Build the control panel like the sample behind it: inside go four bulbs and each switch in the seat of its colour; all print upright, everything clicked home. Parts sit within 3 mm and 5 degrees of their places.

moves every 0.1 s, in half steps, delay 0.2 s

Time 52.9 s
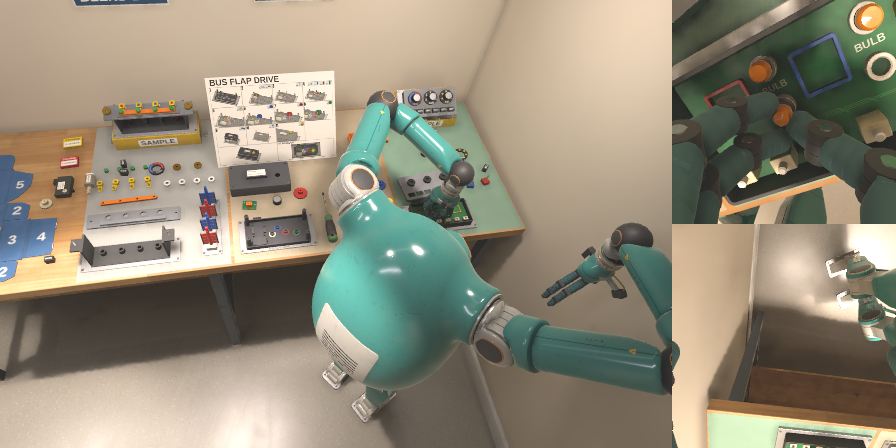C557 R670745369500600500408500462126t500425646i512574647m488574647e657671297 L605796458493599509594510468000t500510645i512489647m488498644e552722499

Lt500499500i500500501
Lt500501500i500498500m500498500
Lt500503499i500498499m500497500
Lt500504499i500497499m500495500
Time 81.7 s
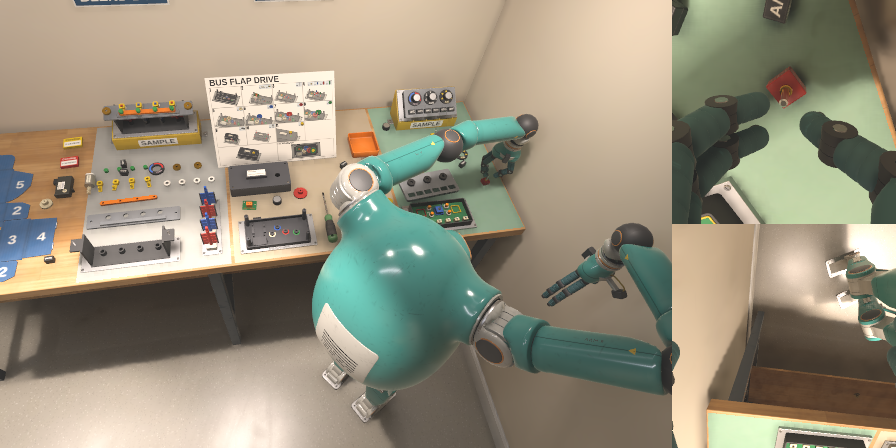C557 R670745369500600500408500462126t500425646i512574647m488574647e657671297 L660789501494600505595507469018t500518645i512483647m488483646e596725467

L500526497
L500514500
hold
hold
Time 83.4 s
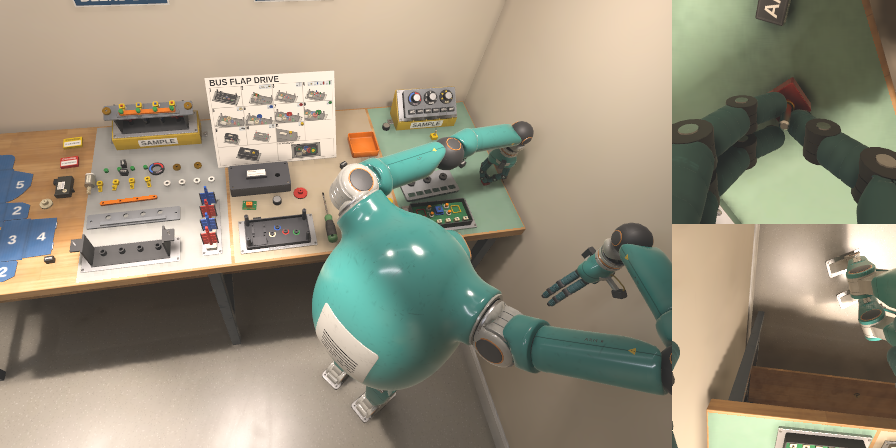C557 R670745369500600500408500462126t500425646i512574647m488574647e657671297 L660796501494600505595507470000t500510646i512493648m488494647e598730463

Li500508497m500504499
Li500509496m500503499
hold
hold
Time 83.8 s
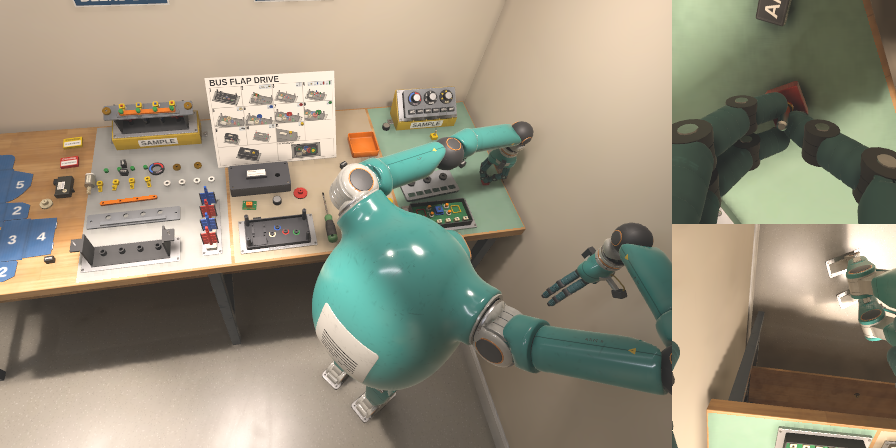C557 R670745369500600500408500462126t500425646i512574647m488574647e657671297 L660796501494600505595507470000t500508645i512494647m488497645e598730463

L501488498
L501472498
L498456499499500502500
L494450498497498503500
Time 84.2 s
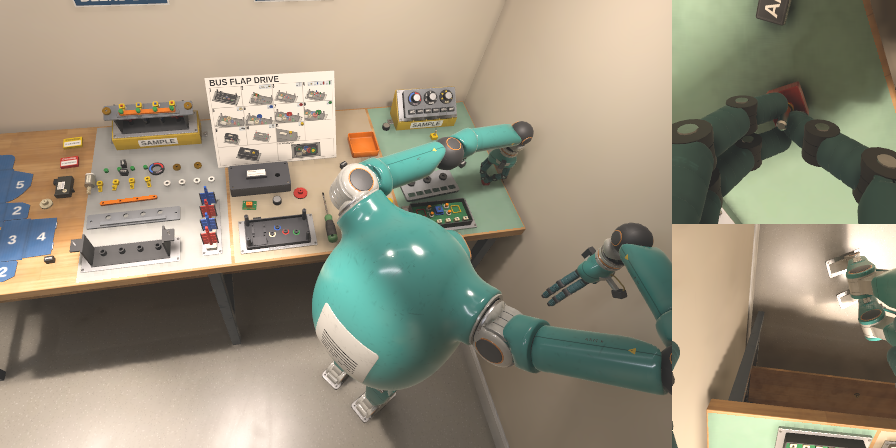C557 R670745369500600500408500462126t500425646i512574647m488574647e657671297 L660796501494600505595507470000t500508645i512494647m488498645e598729464

L486458491
L476470485499498502500
L467476483497498503500
L469476481
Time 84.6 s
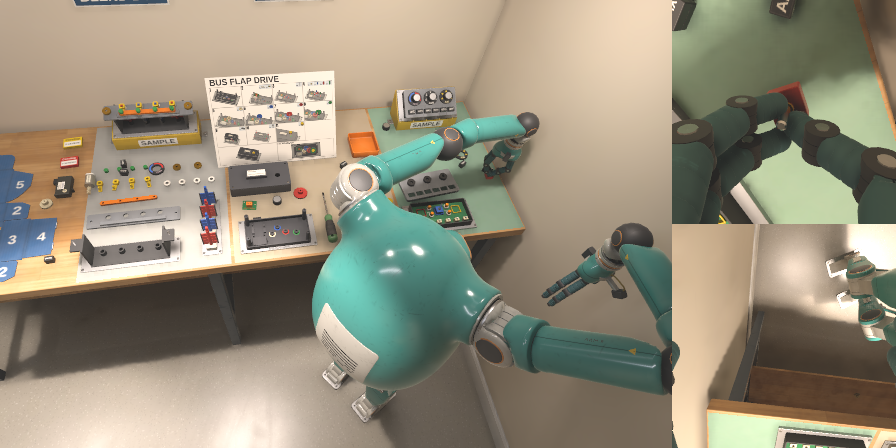C557 R670745368500600500408500462126t500425646i512574647m488574647e657671297 L659786499493600504595508470000t500508645i512494647m488498645e594723470

L458476472496500502500
L439476461495498503500
L422478453495498506500
L416482447495498506500
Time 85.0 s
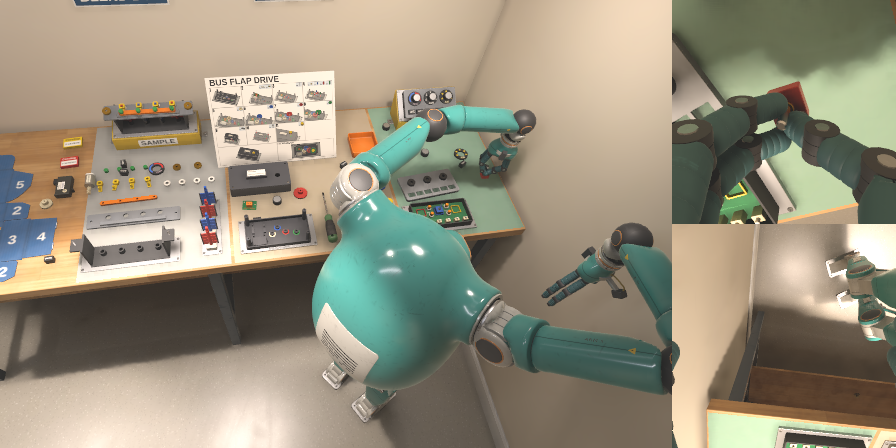C557 R670745369500600500408500462126t500425646i512574647m488574647e657671297 L652781495492600502595509471000t500508645i512494647m488498645e583719482

L412484444495498506500
L412488444495498506500
L412494444493496505500
L410500445493496505500
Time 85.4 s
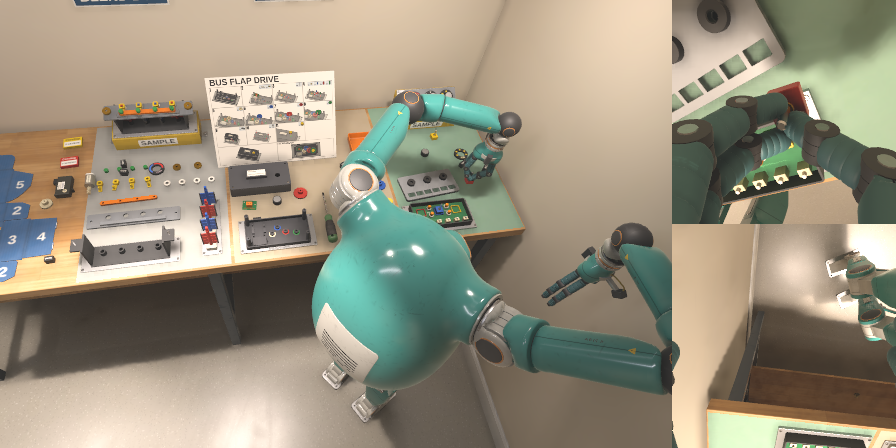C557 R670745369500600500408500462126t500425646i512574647m488574647e657671297 L634776484488599500595511472000t500508645i512494647m488498645e567715492

L410506445495498506500
L413514445495498506500
L419526447493498505500e453502512
L431538455493498505500
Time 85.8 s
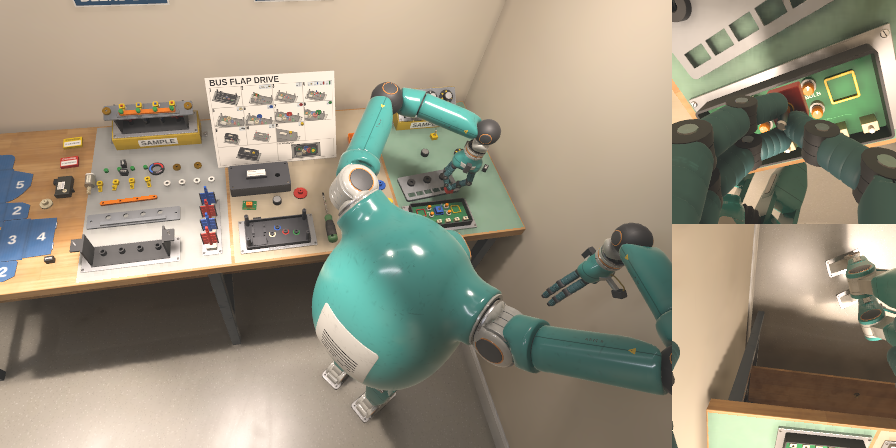C557 R670745369500600500408500462126t500425646i512574647m488574647e657671297 L615776472485599496596513474000t500508645i512494647m488498645e553713498

L449542467495498506500
L466542479495498506500
L482530487496498505500
L494514495497498503500
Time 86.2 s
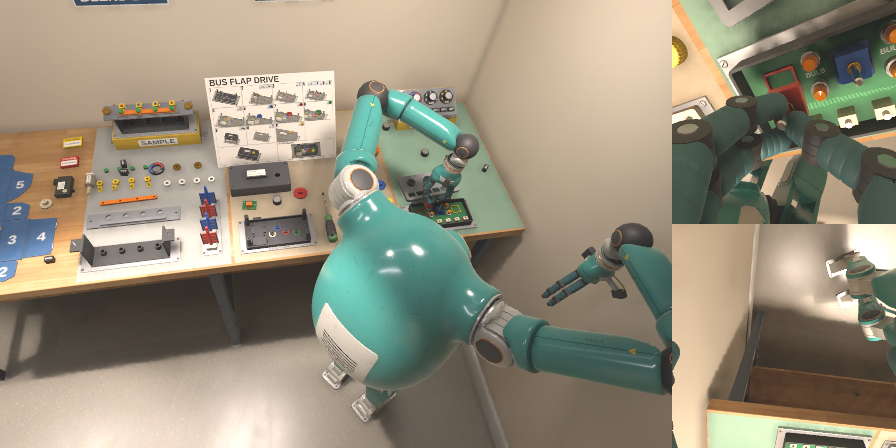C557 R670745369500600500408500462126t500425646i512574647m488574647e657671297 L600783462482598493596515475000t500508645i512494647m488498645e544716500

L498504499
hold
hold
L502512501500498503500
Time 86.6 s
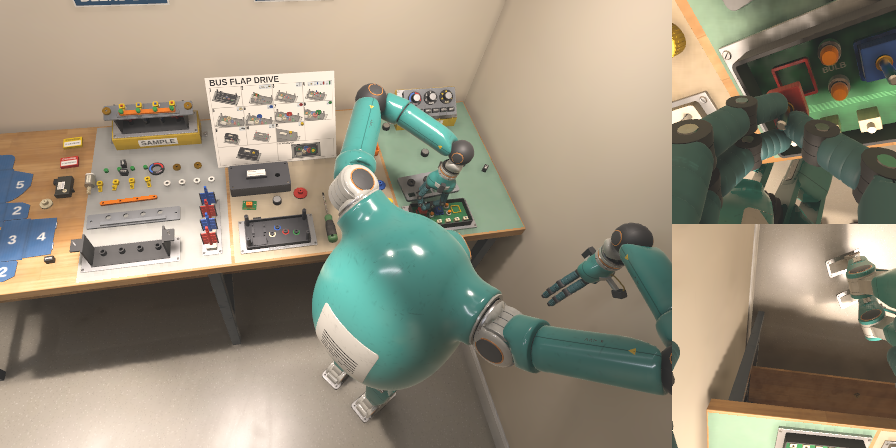C557 R670745369500600500408500462126t500425646i512574647m488574647e657671297 L597787461480597490596517476000t500508645i512494647m488498645e544718500

L502522501502498507500
L503520505
L508510509
L508506512
